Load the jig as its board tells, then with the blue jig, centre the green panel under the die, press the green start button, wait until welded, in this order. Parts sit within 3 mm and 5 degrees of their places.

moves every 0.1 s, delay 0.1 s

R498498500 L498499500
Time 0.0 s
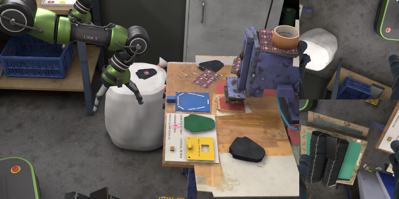C541 R474721499500600500594500533126t500425646i512574647m488574647e408636496 L431728601500600500406500467126t500575645i512426647m488426647e366641599

R498499500500498499500 L497504499501500498500
R498500501501495498500 L496511497502501494500
R498502501503488496500 L493524493504502488500
R498504501504480495500 L490535489507504480500
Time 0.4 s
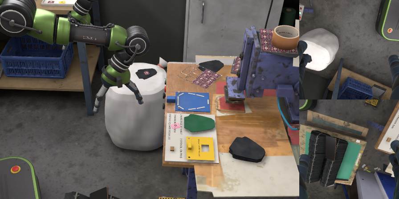C541 R474721499501600501593499536126t500425646i512574647m488574647e408637496 L431730600503600501406504467126t500575645i512426647m488426647e365642599

R495504500504474494500 L485540486508505474500
R493503500504470494500 L482538485509506469500
R490502499503467494500 L478529484509507467500
R488500498502466495500 L475517484508508466500
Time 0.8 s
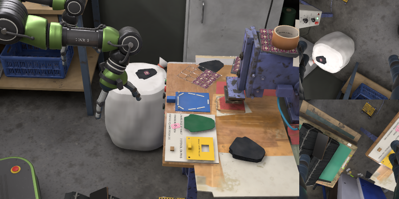C541 R473723499506600507579491561126t500425646i512574647m488574647e401643496 L427743596531595510409532474126t500575645i512426647m488426647e347654595

R486498496500466496500 L472503485507509465500
R483496494498466498500 L469491485506509465500
R480494491496466499500 L466477485505510465500
R478491489495466500500 L463464485504511465500
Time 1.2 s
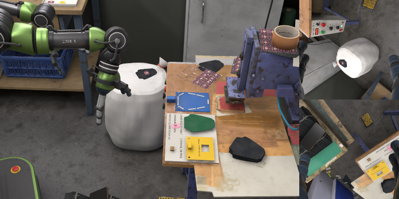C541 R469722497506599510550488586126t500425646i512574647m488574647e390650496 L420744591564576513426565486126t500575645i512426647m488426647e318663593

R476489487494467501500 L460451485503512465500
R475488485493469502500 L458441485502512466500
R477488486492474503500 L462442487501511471500
R482490488493480503500 L470451490500509477500
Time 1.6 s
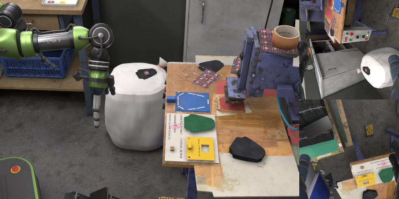C541 R461719493502600505515494599126t500425646i512574647m488574647e379656495 L408728585588546505454589497126t500575645i512426647m488426647e288662597

R489493492495487502500 L481467494500506485500
L490482497
hold
hold
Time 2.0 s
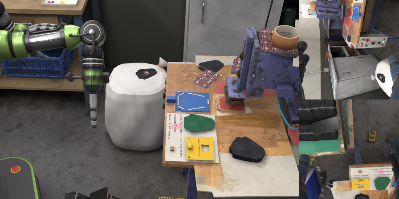C541 R458717490500600500501500600126t500425646i512574647m488574647e373658495 L402717583595532500468595500126t500575645i512426647m488426647e274658601

hold
hold
hold
R498499500
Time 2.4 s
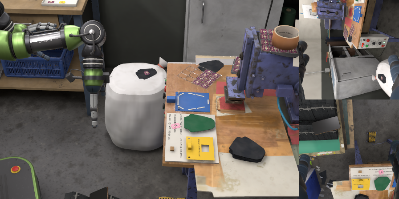C541 R458717490500600500501500600126t500425646i512574647m488574647e373658495 L402717583595531499469595500126t500575645i512426647m488426647e273658601

R498499500
R498499500 L498499500
hold
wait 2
B501501500
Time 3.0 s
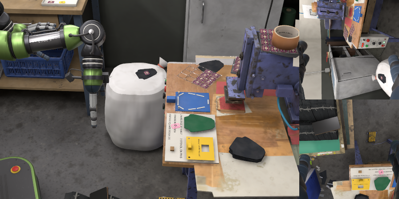C541 R458717490500600500501500600126t500425646i512574647m488574647e372659495 L401717583595531499469595500126t500575645i512426647m488426647e273658601

B508506500
L499500500 B520514499
B531522498
B540528498
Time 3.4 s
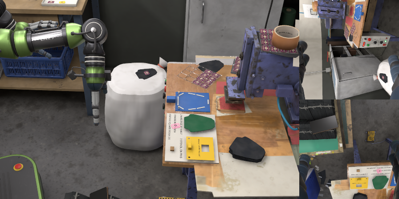C541 R460716494500600501501499600126t500425646i512574647m488574647e375659499 L404716587595531499469595501126t500575645i512426647m488426647e276658605

B545532498
B545532498
B540529498
B532523498
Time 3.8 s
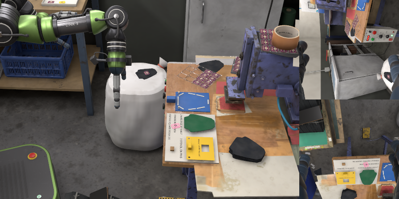C541 R475717514500600500501501600126t500425646i512574647m488574647e388659517 L420717608595531499469595500126t500575645i512426647m488426647e289658624

B520514498
B508505499
R496499495 B506501500
B514501500
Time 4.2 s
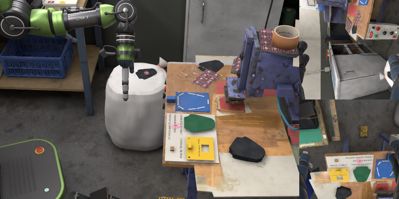C541 R480717521500600500502500600126t500425646i512574647m488574647e394659526 L425717615595531498469595500126t500575645i512426647m488426647e296657635

B525503499
B535504498
B544505498
B549506498
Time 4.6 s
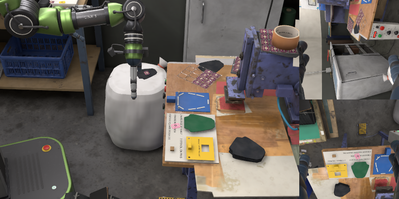C541 R490716524500600500502500600126t500425646i512574647m488574647e403659530 L435716618595531498469595501126t500575645i512426647m488426647e306658638

B552506497
B553506497
B552506497
B549506497
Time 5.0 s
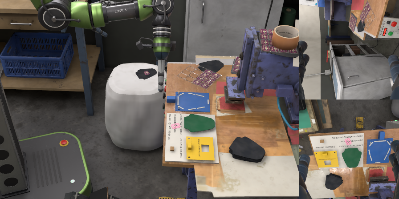C541 R512717534500600500503500600126t500425646i512574647m488574647e424659539 L458717628595531497469595500126t500575645i512426647m488426647e327658648

B545505498
B539504498
B530503498
B521503499
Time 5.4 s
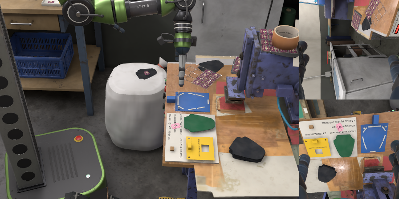C541 R529717540500600500504500600126t500425646i512574647m488574647e441659547 L475717635595531496469595501126t500575645i512426647m488426647e345658657

L496498498 B511502500
hold
hold
hold
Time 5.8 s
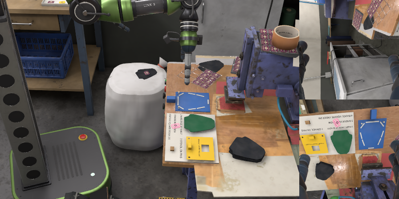C541 R532717542500600500504500600126t500425646i512574647m488574647e446659549 L478717637595531496469595501126t500575645i512426647m488426647e350657660

hold
hold
hold
hold
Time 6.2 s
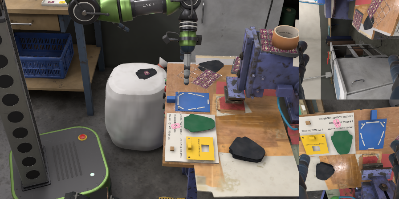C541 R532717542500600500504500600126t500425646i512574647m488574647e447659549 L479717637595531496469595501126t500575645i512426647m488426647e351658659

hold
hold
hold
hold
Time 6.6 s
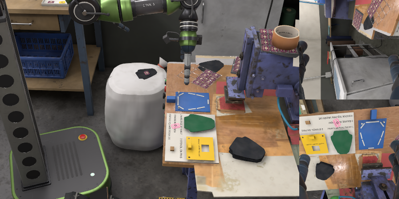C541 R531717542500600500504500600126t500425646i512574647m488574647e446659549 L478717637595531496469595501126t500575645i512426647m488426647e351658659

hold
hold
R499501500 L499501500
R498506500e500507500 L498506500e500507500
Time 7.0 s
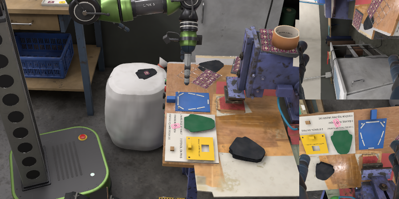C541 R532717542500600500504500600126t500425646i512574647m488574647e447659549 L479717637595531496469595501126t500575645i512426647m488426647e351658659

R498513500e500514500 L498513500e500514500
R498521500e500522500 L498521500e500522500
R499528500e501525500 L499528500e501526499
R500531500e501527500 L500532500e502528499
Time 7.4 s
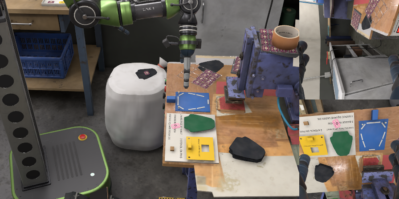C541 R531722542500600500504500600126t500425646i512574647m488574647e446662549 L478721637595531496469595501126t500575645i512426647m488426647e351661659

R500532500e501527500 L500532500e502529499
R499529500e501528500 L499530500e501528500
R499528500e500528500 L499528500e501528500
R498527500e500528500 L499527500e500528500
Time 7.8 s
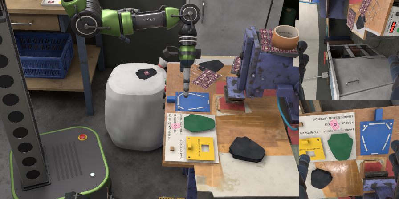C541 R532732542500600500504500600126t500425646i512574647m488574647e447671549 L479732637595531496469595501126t500575645i512426647m488426647e351670659

R499527500e500528500 L499527500e500528500
R499526500e500528500 L499527500e500528500
R499527500e501528500 L499527500e500528500
R499527500e501528500 L499527499e500528500
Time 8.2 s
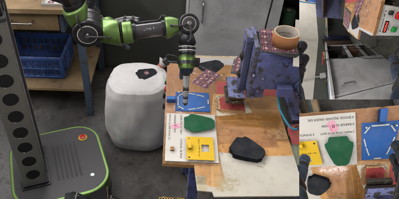C541 R531741542500600500504500600126t500425646i512574647m488574647e447680549 L478741637595531496469595501126t500575645i512426647m488426647e351679659

R499527500e501528500 L499526499e500528500
R499527500e501528500 L499527500e500528500
R499525500e500528500 L499526500e500528500
R499521500e500528500 L499521500e499527500
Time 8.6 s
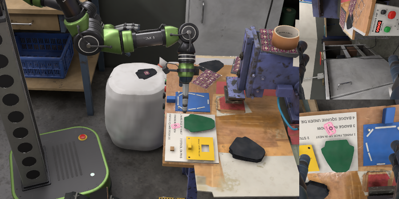C541 R531750542500600500504500600126t500425646i512574647m488574647e447689549 L478750637595531496469595501126t500575645i512426647m488426647e351688659

R499514500e500521500 L499514500e499520500
hold
hold
hold
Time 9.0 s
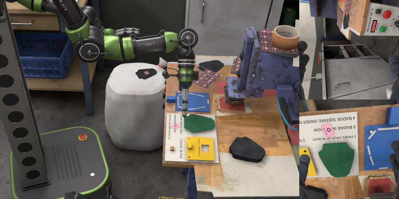C541 R532755542500600500504500600126t500425646i512574647m488574647e446696549 L478754637595531496469595501126t500575645i512426647m488426647e351695659

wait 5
R499499500
hold
hold
hold
hold
R503505496t500508500i500492500m500492500
R506511491t500512500i500488500m500488500
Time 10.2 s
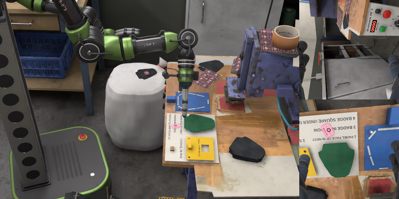C541 R531755542500600500504500600126t500425646i512573647m488573647e446697549 L478755637595531496469595501126t500575645i512426647m488426647e351696659

R510516487t500511500i500489500m500489500
R512519485500501500500t500501500i500501500m500501500
R513521483t500504501i500497501m500497501
R513521483t500500499i500501500m500501500
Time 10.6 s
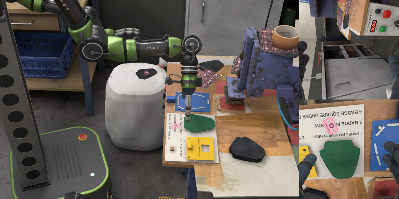C541 R535760538499600500504500600112t500435646i512564647m488564647e450695549 L478755637595531496469595501126t500575645i512426647m488426647e351696659

R512521485501501499500t500504500i500496500m500496500
R509520488t500506501i500495500m500495500
R506519492
R503518495t500500499i500500499m500500499
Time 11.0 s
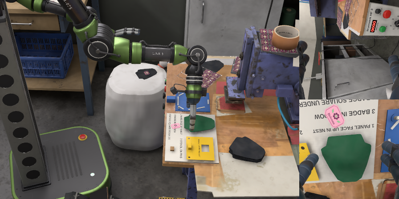C541 R539767533500600501505499600101t500441647i512559647m488559647e455693547 L478755637595531496469595501126t500575645i512426647m488426647e351696659

R502516497t500499499i500501499m500501499
R500514498t500503500i500498500m500498500
R499510499t500499500i500500499m500500499
R499505500
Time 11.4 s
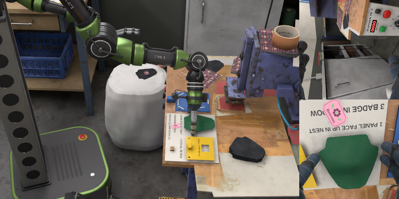C541 R540773532500600501505499600098t500443646i512558647m488558647e458692547 L478755637595531496469595501126t500575645i512426647m488426647e351696659

R499502501500500500500t500497499i500501500m500501500
Rt500497499
R499501500t500497499
Rt500503500i500495500m500495500
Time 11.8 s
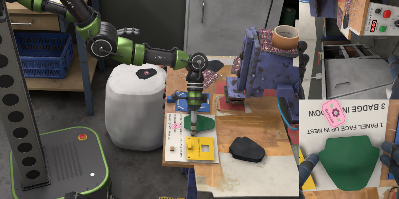C541 R540773532500600500505500600101t500440645i512559647m488559647e458692547 L478755637595531496469595501126t500575645i512426647m488426647e351696659

Rt500508500i500494500m500494500
Rt500505501i500497501m500497501
Rt500509501i500495501m500495501
R499500500
R499496500i500494500m500494500
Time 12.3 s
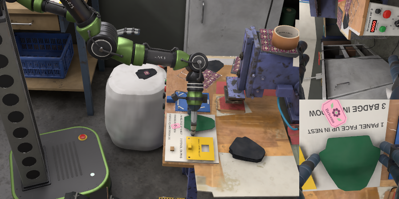C541 R540773532500600500505500600095t500444646i512556647m488556647e459692547 L478755637595531496469595501126t500575645i512426647m488426647e351696659

R499491500
R499487500t500506500i500493500m500493500
R499487500i500495500
R499490500
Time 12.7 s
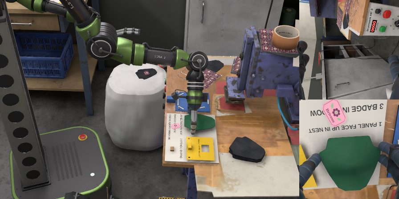C541 R540771532500600501505499600092t500445646i512554647m488555647e458692547 L479755637595531496469595501126t500575645i512426647m488426647e351696659

hold
hold
hold
R498500509
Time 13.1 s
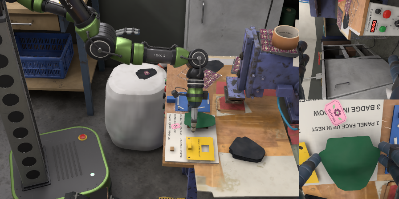C541 R540769532500600501505499600092t500445645i512554647m488555647e457692547 L478755637595531496469595501126t500575645i512426647m488426647e351696659

R497500521
R495501537500499499500
R494501550
R493501560500498499500
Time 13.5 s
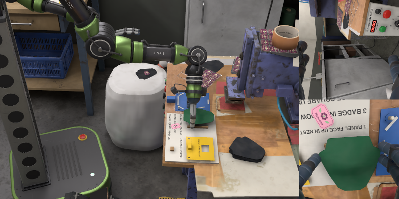C541 R539770540500600501505499600092t500445645i512554647m488555647e457693549 L478755637595531496469595501126t500575645i512426647m488426647e351696659

R493501564
R494502559
R495503551500499499500
R495507535
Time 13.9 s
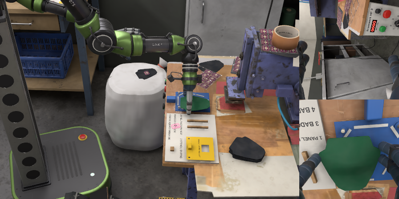C541 R537770559501600500503500600092t500445645i512554647m488555647e456692555 L478755637595531496469595501126t500575645i512426647m488426647e351696659

R497510521500499500500
R498509510
hold
hold
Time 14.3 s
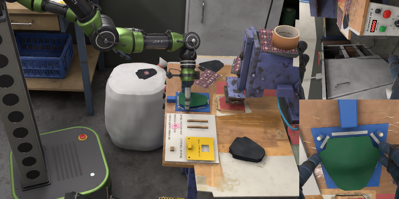C541 R536773566501600500503500600092t500445645i512554647m488555647e457691559 L478755637595531496469595501126t500575645i512426647m488426647e351696659

hold
hold
hold
R499500500500501500500
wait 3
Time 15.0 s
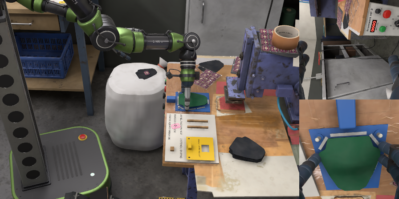C541 R536774567501600500503500600092t500445645i512554647m488555647e458691559 L478755637595531496469595501126t500575645i512426647m488426647e351696659

R500499500
R500498500
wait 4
Rt500503500i500498500m500497500
Rt500499500i500500501m500500501
Rt500499500i500501500m500502500
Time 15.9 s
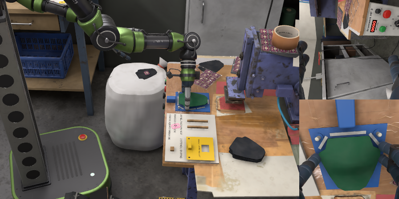C541 R536773567501600500503500600093t500445645i512554646m488555646e458691559 L478755637595531496469595501126t500575645i512426647m488426647e351696659

Rt500497500i500503500m500503500
Rt500496500i500504500m500504500
Rt500496500i500504500
hold
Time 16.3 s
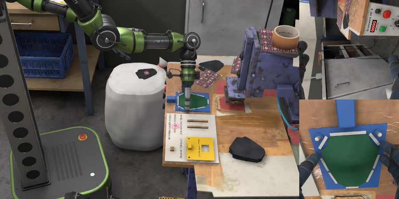C541 R536773567501600500503500600100t500441645i512558647m488559647e458691559 L478755637595531496469595501126t500575645i512426647m488426647e351696659

Ri500501500
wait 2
R499490499
R499481495500501499500t500505501i500496500m500497500
R499477479500503500500t500513501i500489500m500489500
R498480461500505500500t500512500i500488500m500489500
